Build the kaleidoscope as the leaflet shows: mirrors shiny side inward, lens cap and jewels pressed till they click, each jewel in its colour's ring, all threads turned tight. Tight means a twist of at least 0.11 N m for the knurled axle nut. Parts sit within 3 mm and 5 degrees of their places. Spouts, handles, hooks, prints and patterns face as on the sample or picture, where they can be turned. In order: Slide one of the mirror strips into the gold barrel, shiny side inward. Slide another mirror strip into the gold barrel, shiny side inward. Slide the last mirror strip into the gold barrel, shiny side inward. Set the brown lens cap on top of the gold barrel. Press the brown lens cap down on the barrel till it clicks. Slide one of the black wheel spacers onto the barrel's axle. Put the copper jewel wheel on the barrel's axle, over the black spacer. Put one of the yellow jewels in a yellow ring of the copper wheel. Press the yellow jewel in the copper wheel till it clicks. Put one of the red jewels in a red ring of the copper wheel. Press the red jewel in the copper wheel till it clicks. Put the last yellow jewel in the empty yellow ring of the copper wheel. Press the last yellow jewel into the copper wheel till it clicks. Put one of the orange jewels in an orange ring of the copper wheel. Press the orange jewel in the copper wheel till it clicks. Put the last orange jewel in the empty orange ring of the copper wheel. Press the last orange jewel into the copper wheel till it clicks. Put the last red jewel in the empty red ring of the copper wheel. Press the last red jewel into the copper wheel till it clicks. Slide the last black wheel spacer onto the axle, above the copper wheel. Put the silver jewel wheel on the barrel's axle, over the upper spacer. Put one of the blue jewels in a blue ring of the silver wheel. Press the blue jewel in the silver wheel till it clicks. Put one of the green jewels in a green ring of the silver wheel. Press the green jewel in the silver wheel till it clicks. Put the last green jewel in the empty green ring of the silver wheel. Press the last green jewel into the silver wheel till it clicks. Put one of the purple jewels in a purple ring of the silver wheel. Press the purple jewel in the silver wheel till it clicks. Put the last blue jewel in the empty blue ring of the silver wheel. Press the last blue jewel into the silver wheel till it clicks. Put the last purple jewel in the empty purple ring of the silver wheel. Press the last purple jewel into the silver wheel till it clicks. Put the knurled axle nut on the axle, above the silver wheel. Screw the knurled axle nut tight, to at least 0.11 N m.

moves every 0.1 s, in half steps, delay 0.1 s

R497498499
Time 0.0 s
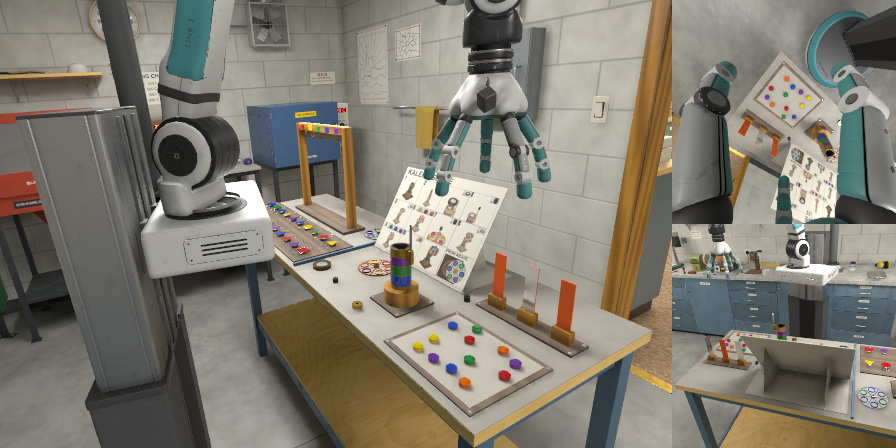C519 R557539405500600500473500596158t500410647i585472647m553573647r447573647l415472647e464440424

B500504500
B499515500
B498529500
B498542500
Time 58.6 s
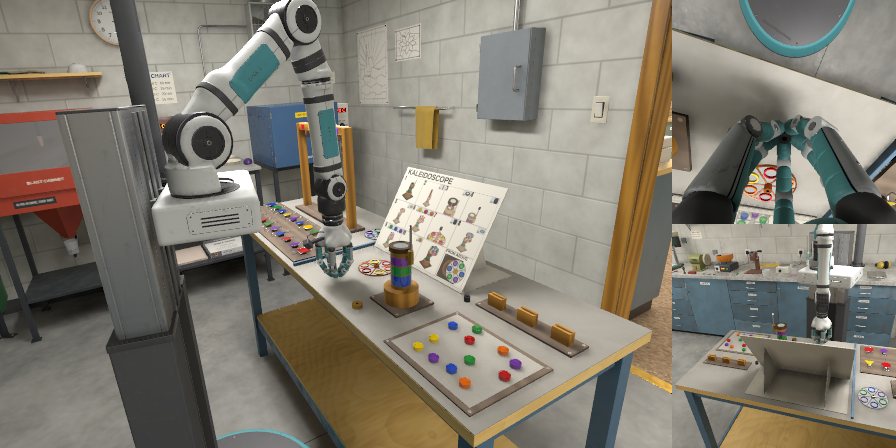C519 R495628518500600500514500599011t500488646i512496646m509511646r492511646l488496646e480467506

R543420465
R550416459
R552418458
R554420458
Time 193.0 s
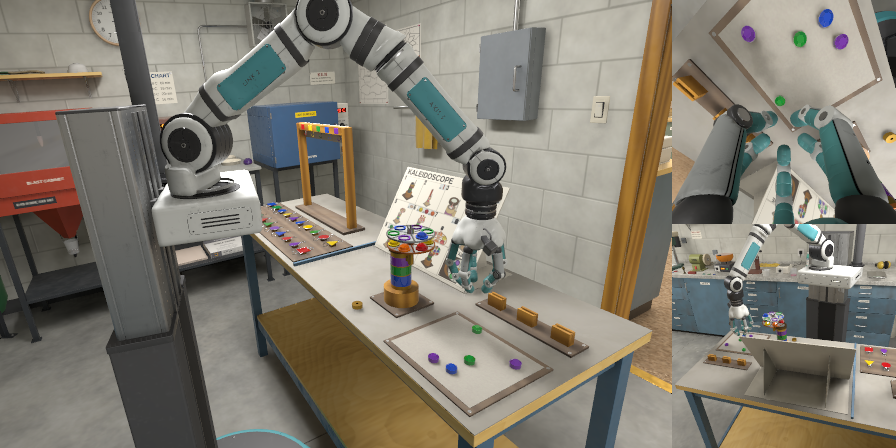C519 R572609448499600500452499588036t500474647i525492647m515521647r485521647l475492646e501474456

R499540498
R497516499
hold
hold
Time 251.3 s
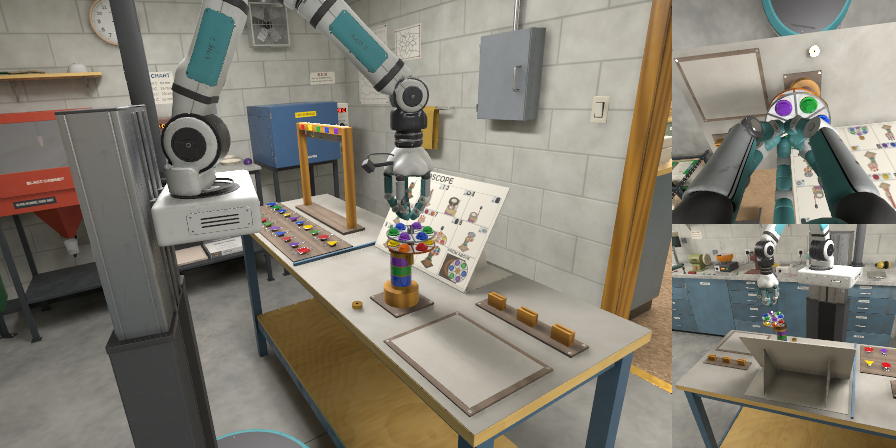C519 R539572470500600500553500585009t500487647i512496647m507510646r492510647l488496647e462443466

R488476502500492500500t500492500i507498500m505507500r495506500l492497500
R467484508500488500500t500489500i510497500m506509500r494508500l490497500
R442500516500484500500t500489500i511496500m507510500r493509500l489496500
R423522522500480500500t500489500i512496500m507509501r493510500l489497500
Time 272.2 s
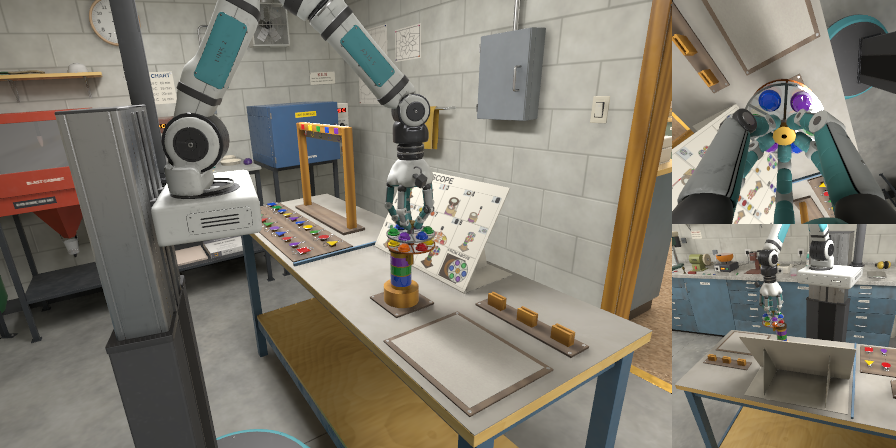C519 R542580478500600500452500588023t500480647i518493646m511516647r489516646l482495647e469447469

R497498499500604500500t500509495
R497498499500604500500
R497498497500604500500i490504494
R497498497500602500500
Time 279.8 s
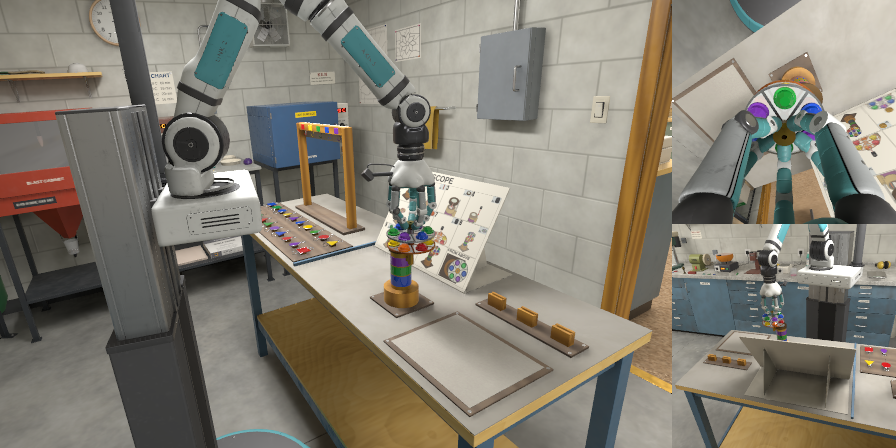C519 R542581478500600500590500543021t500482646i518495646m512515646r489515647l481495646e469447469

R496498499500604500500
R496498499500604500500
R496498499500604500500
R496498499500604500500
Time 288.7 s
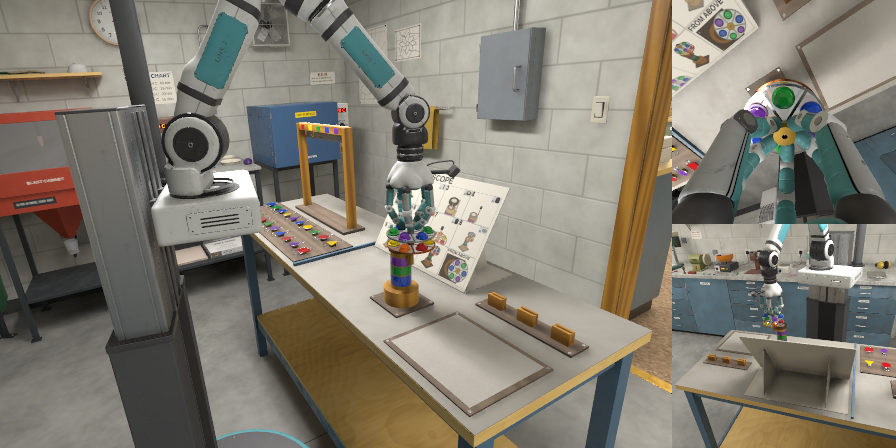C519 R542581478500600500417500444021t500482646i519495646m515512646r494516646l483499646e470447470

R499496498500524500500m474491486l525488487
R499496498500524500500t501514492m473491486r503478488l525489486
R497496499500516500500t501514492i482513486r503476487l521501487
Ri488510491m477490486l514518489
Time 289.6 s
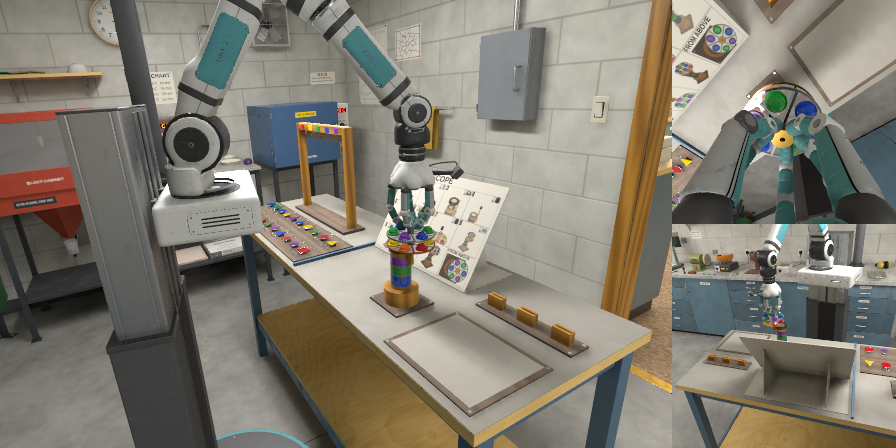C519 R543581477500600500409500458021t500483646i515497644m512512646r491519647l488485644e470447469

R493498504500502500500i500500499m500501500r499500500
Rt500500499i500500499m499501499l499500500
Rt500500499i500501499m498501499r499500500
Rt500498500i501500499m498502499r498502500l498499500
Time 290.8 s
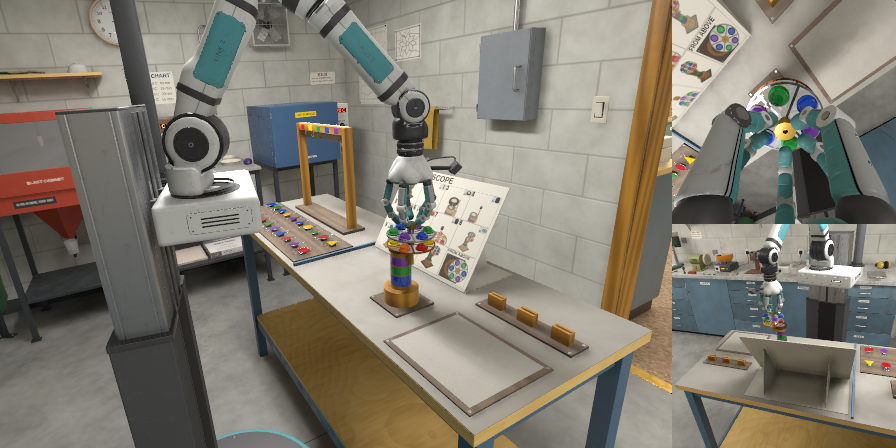C519 R542577478500600500409500459040t500472646i526493644m517522646r484525646l476487645e468446469

R480420496l494502501
R465416494
R447424492i500500501
R431434488m500501500
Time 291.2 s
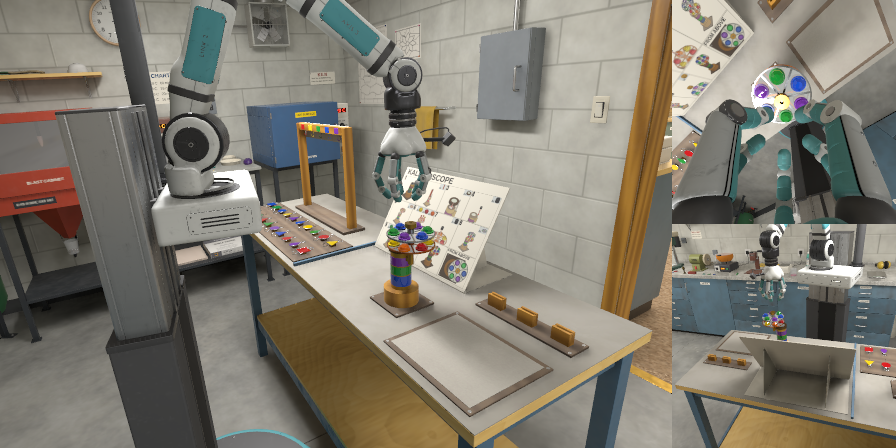C519 R536560478500600500409500459049t500467647i532490646m519526646r481527646l469490646e455441468

R422444487
R418450486
R420456488
R427462490
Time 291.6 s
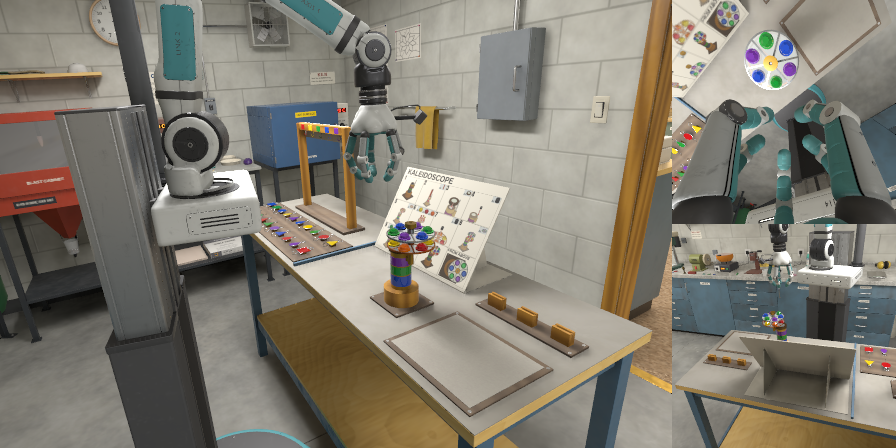C519 R520549475501600500409500459050t500467647i532490647m519527646r481527646l469490647e434437465

R447472492
R467482494
R484490497
hold
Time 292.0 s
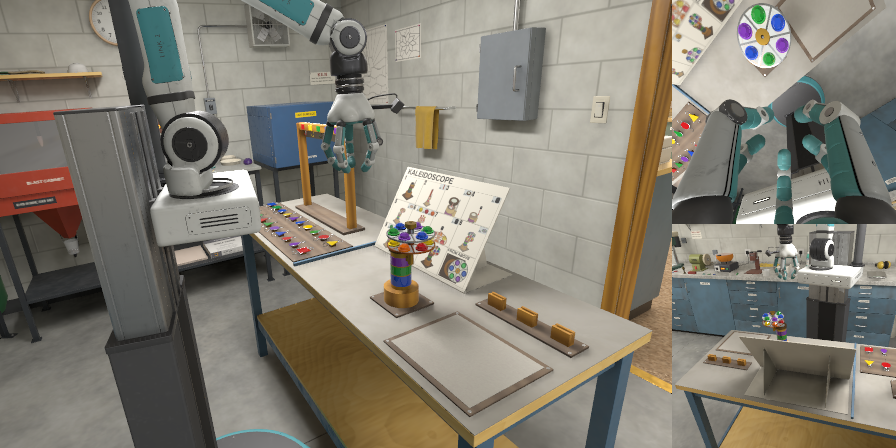C519 R509543474500600500409500459050t500467647i532490647m519527646r481527646l469490647e419437464

R501500497
hold
hold
hold
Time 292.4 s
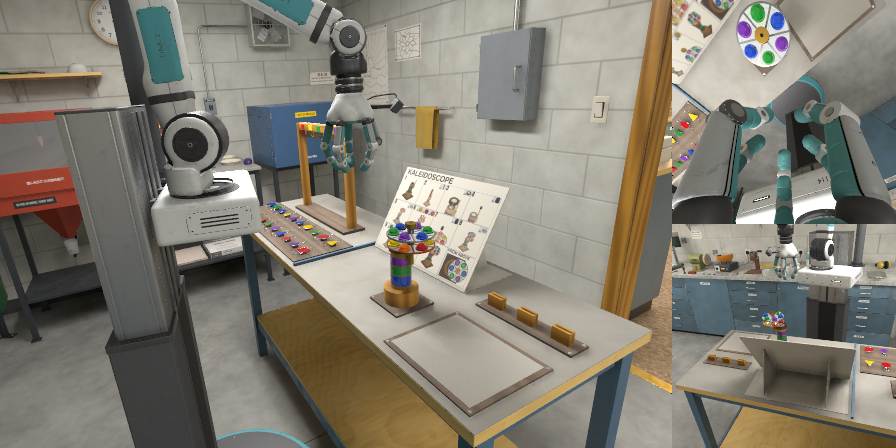C519 R509543474500600500409500459050t500467647i532490647m519527646r481527646l469490647e418437464

hold
hold
hold
hold
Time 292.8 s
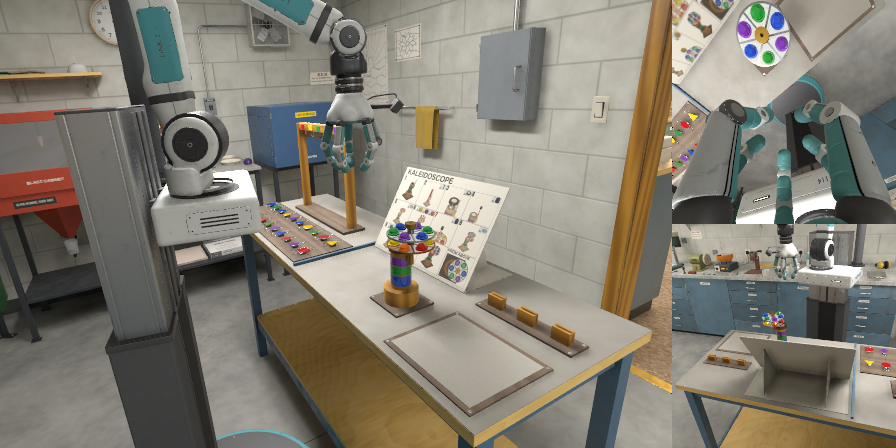C519 R509543474500600500409500459050t500467647i532490647m519527646r481527646l469490647e418437464

hold
hold
hold
hold
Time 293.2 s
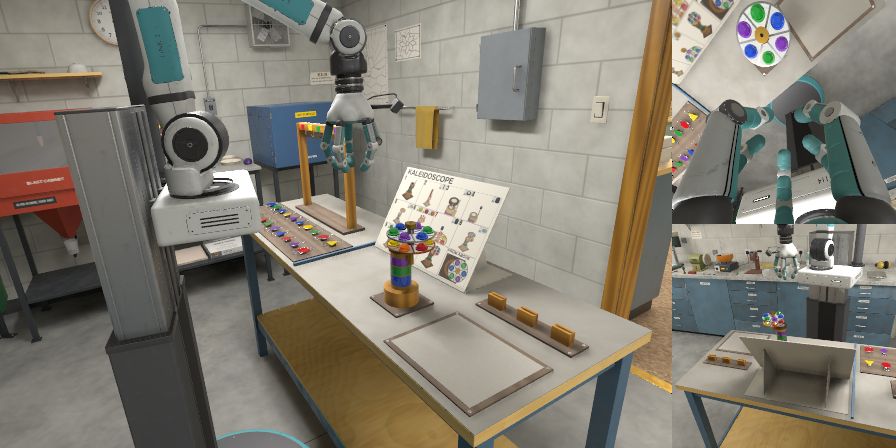C519 R509543474500600500409500459050t500467647i532490647m519527646r481527646l469490647e418437464

done
